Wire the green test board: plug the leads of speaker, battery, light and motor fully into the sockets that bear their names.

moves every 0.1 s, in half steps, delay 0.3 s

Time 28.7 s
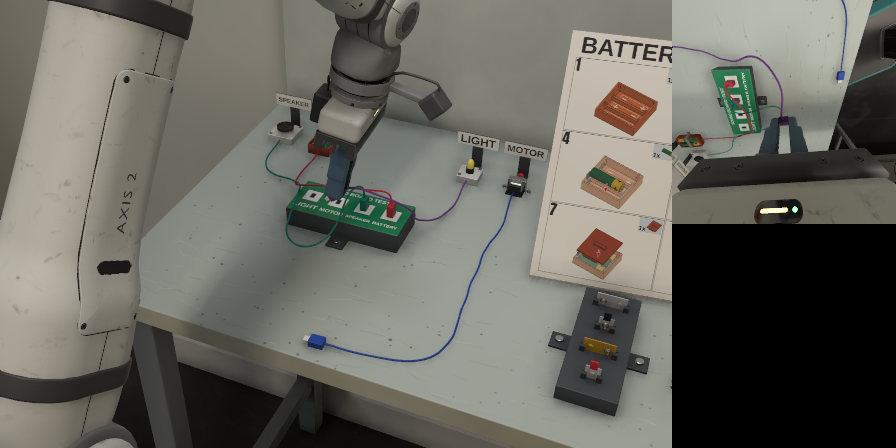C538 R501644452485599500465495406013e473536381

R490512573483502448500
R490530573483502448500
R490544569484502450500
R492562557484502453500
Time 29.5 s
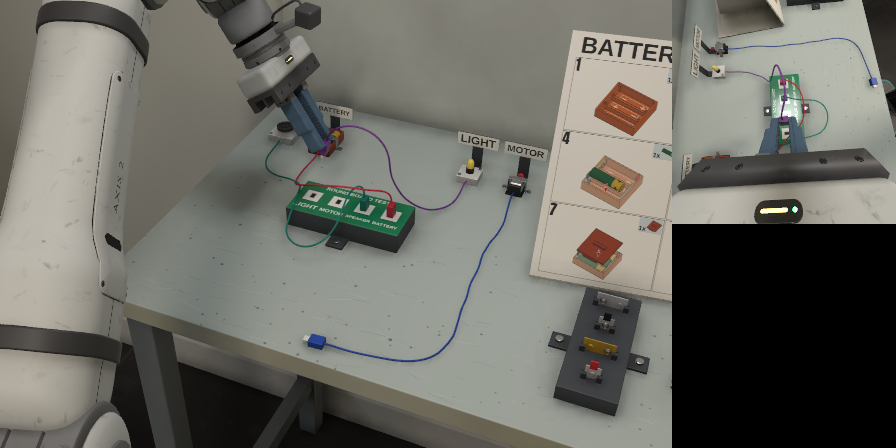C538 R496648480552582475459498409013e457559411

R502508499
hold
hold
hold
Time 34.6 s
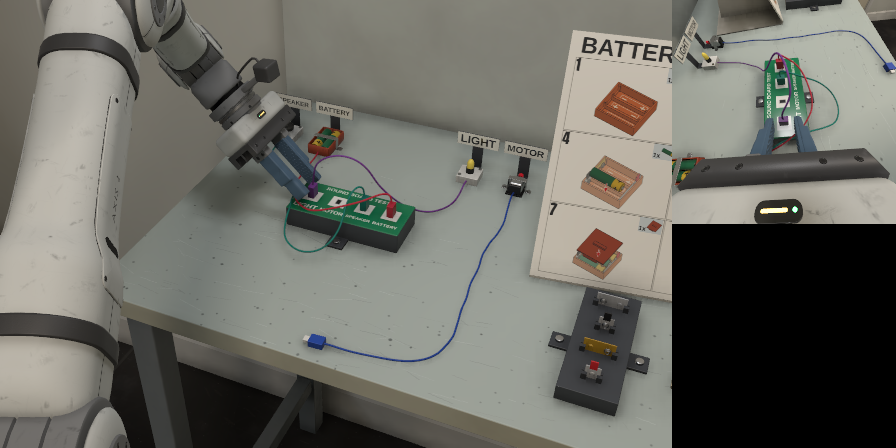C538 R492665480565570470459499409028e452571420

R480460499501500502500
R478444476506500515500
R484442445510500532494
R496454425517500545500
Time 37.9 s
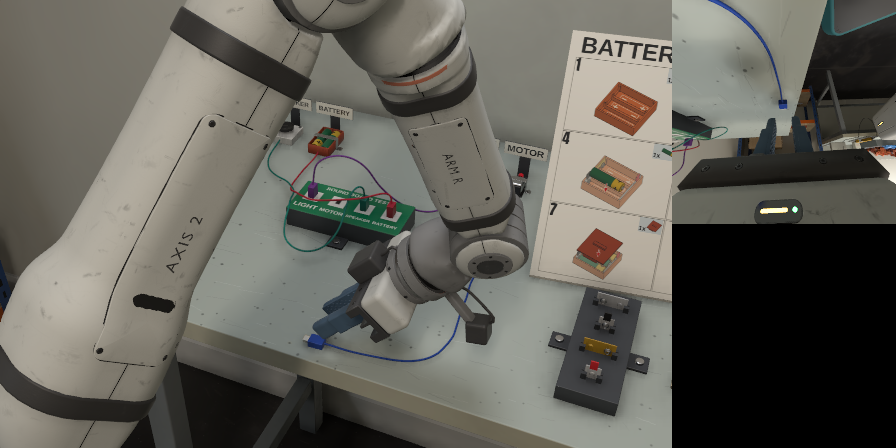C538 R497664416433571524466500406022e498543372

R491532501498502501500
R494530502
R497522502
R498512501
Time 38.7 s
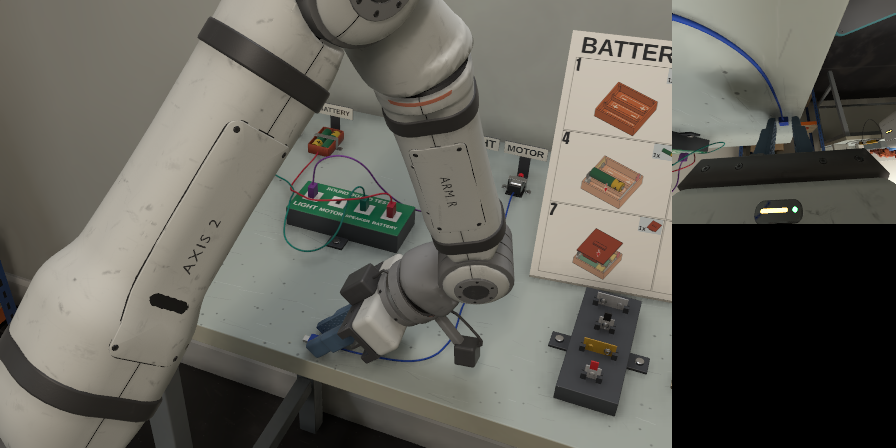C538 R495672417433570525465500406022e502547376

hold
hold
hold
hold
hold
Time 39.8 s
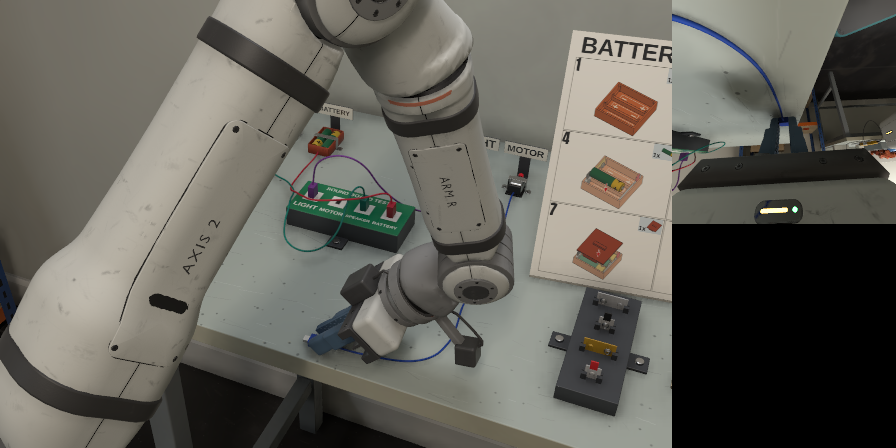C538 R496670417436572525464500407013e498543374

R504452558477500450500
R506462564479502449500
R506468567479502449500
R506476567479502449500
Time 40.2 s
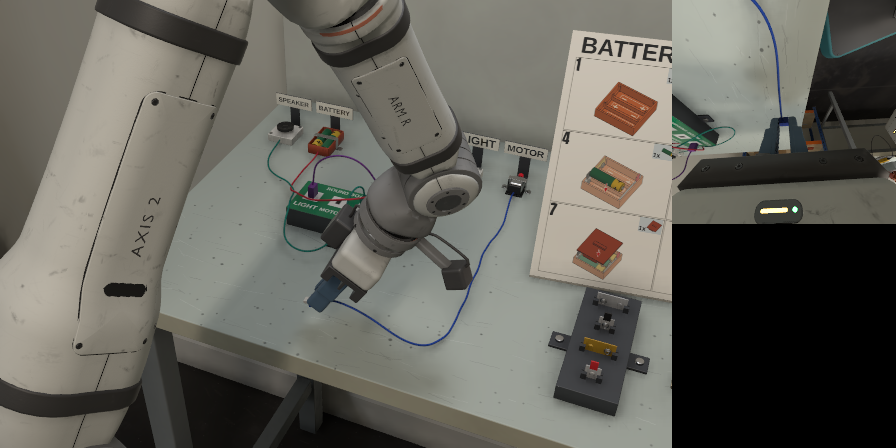C538 R496660423454587516464498407013e484535371

R507482569479502446500
R508486567479502446500
R508488570480502448500
R508494570480502448500
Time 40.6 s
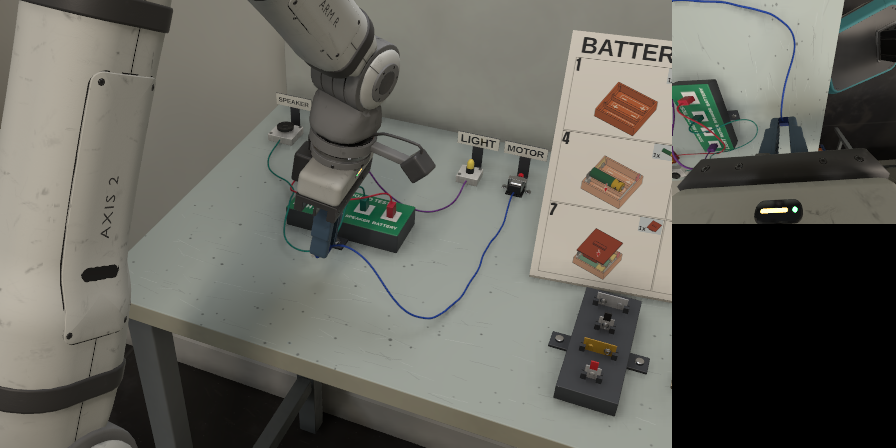C538 R497653438493600499463497407013e469533376

R509498572479502446500
R510502576481502445500
R509508582482502447500
R510520581484502453500
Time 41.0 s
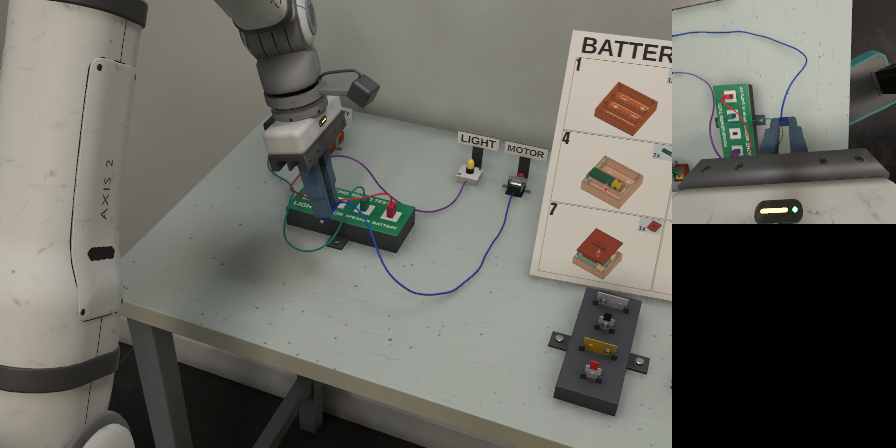C538 R498651453530594485461497408013e462541391

R511530575488500462500
R510534556492500479500
R507530534
R505518514
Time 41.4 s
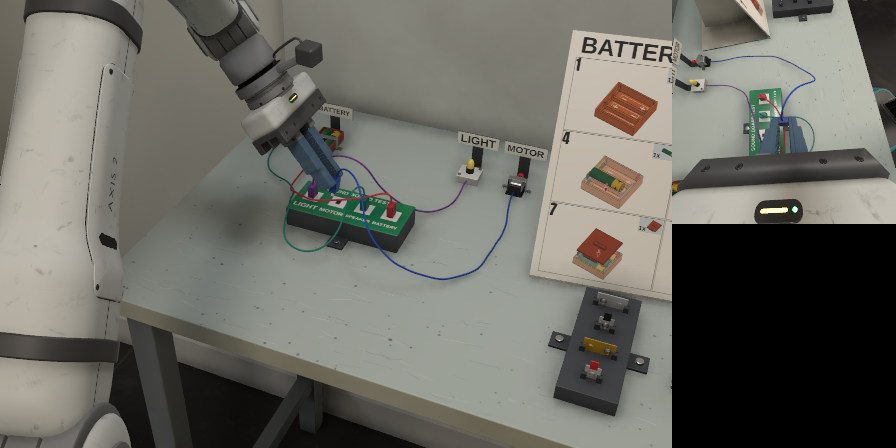C538 R500654469560576473459500409013e457558411

hold
hold
R500500497
hold
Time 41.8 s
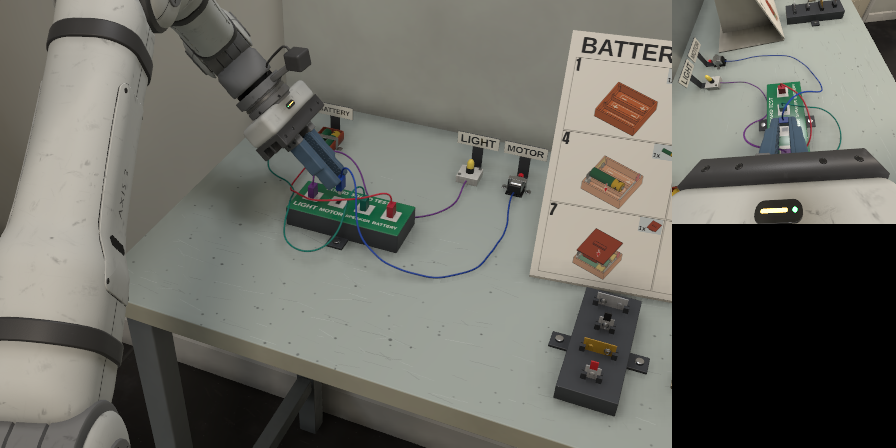C538 R502659476564571471459500409013e457564416

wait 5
R497510502499500498500
R493520505
R493522505
R498512501
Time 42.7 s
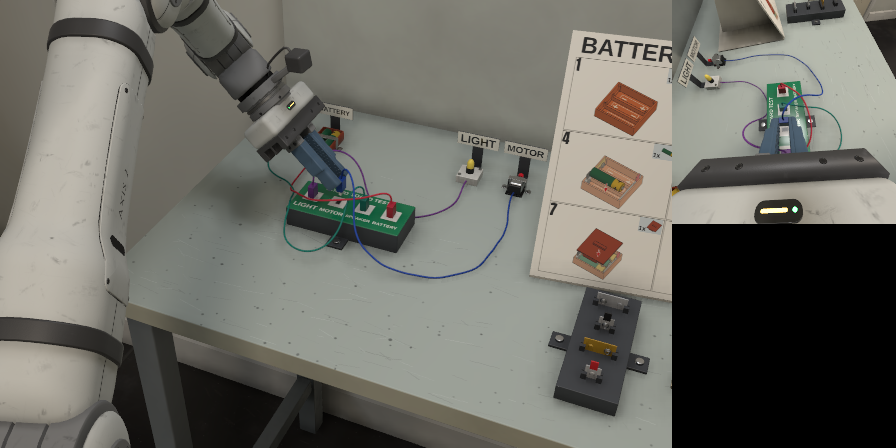C538 R501660476564571471459500409013e457564416

R499508498
R499512498
R502516499
R502522499
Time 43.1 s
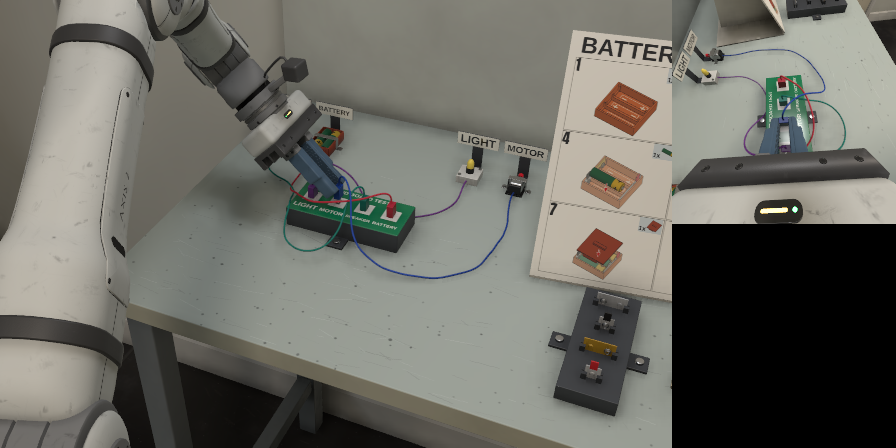C538 R501663476565571471459500409013e456566417

R502526499
R502526499
R502522499
hold
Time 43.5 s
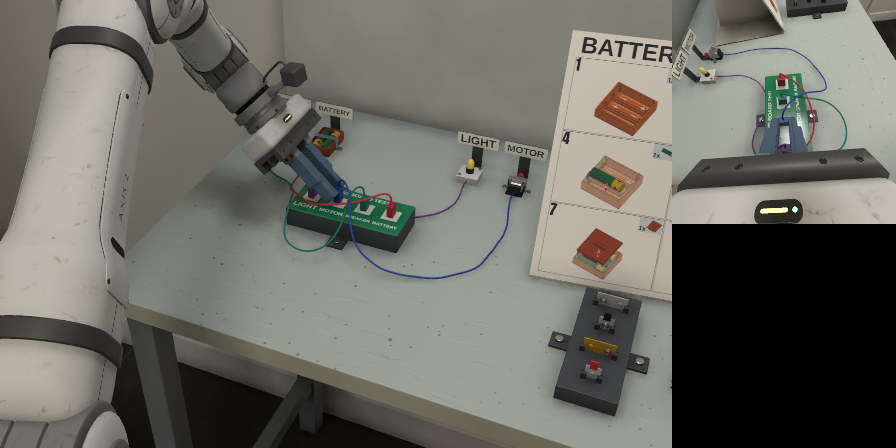C538 R501665476565570471459500409013e456568418

hold
R502514499
R500506500
R500502500
R500498500
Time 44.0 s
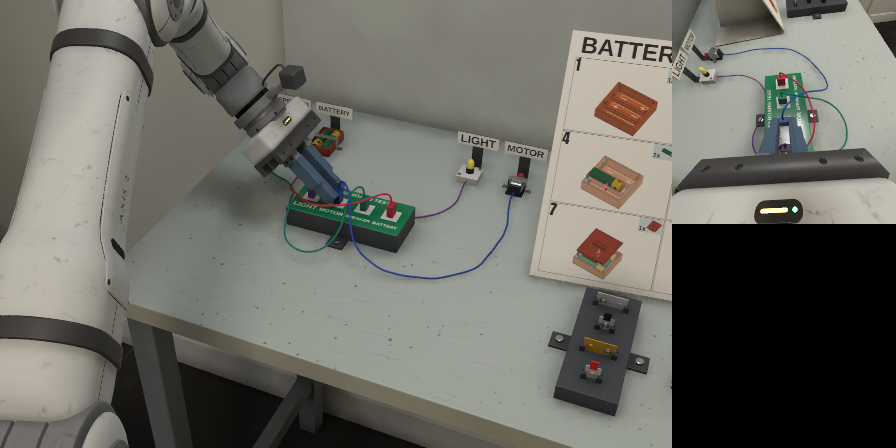C538 R501665476566569471459500409013e456568419

hold
hold
R500498500500500500515
hold
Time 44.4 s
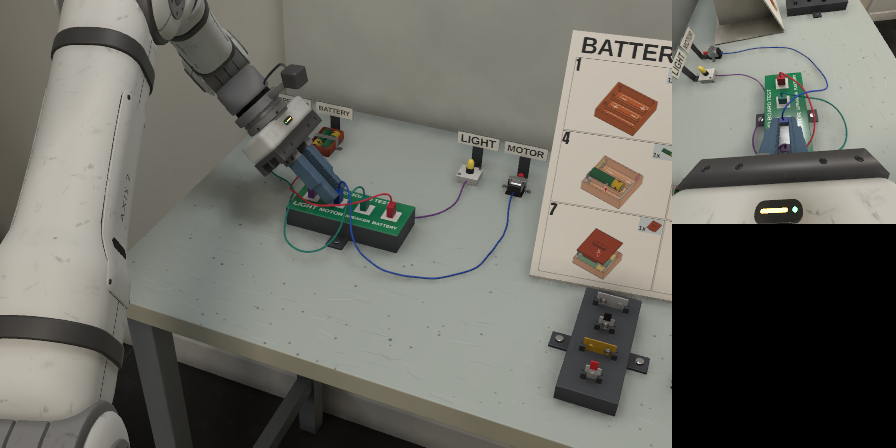C538 R501665476565570471459500409013e457567418

hold
hold
hold
hold
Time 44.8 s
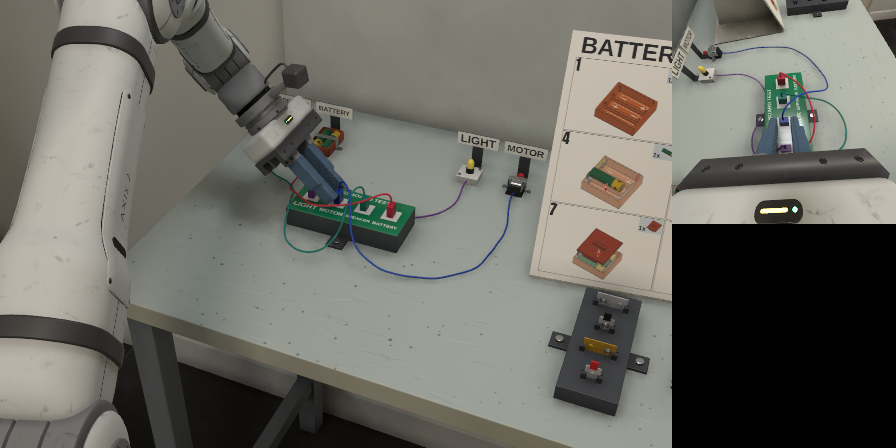C538 R501664476565570471459500409027e457567418

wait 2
R494484502
R486466505
R475442510
R469426512
R466418514
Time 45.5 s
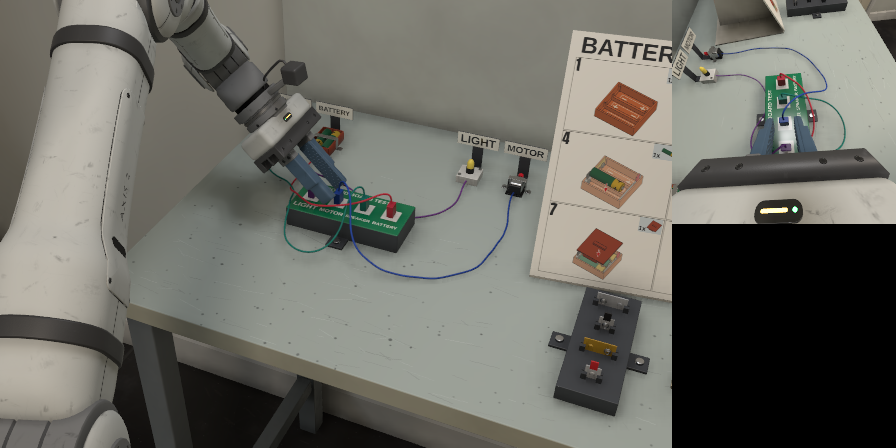C538 R500662477565571471459500409028e456567418

R469420512
R477438509
R483458507
R492480503
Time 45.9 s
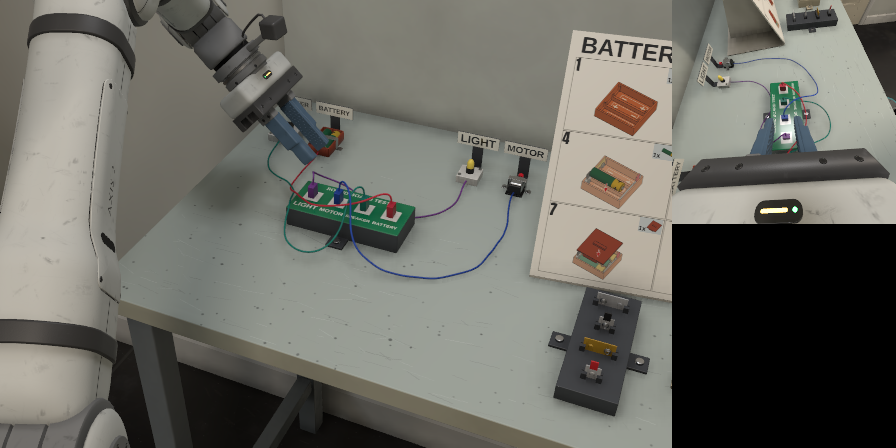C538 R494648479565571471459500409028e453562414

R498492501
hold
hold
hold
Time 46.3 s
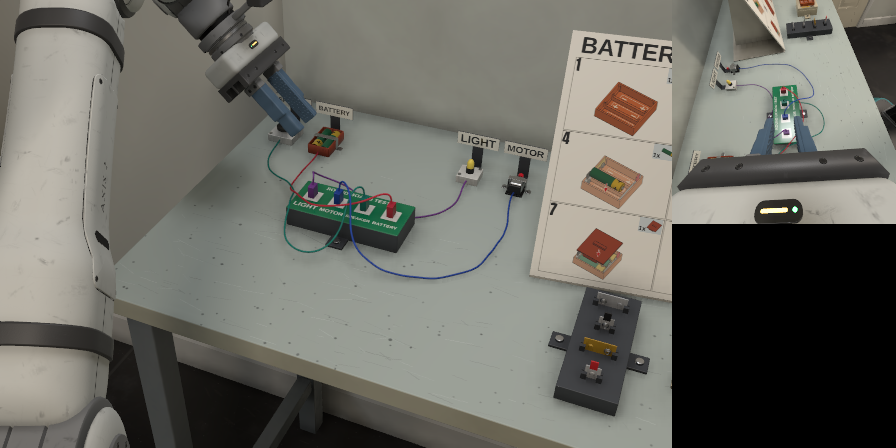C538 R491640480565571471459500409028e451559412

hold
hold
hold
hold
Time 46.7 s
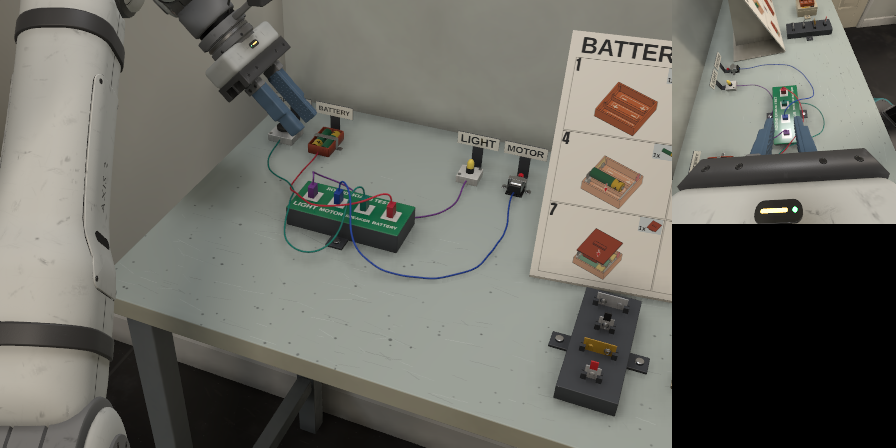C538 R491640481565570471459500409028e451559412

hold
hold
hold
hold
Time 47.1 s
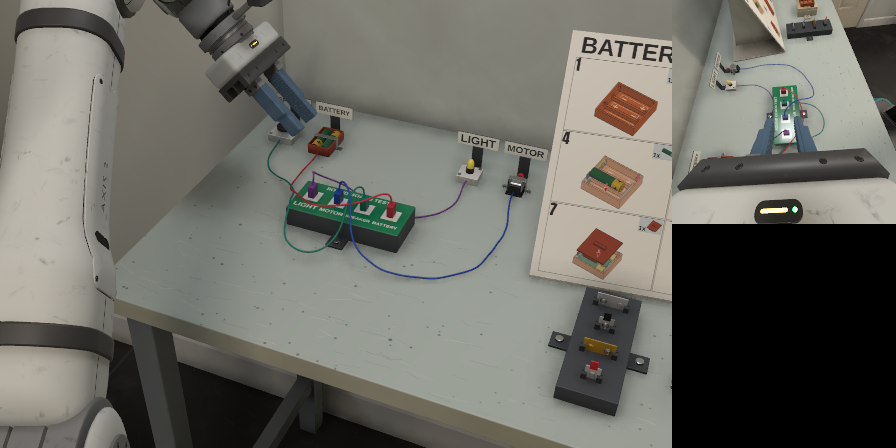C538 R491640481565570471459500409028e451559412

done
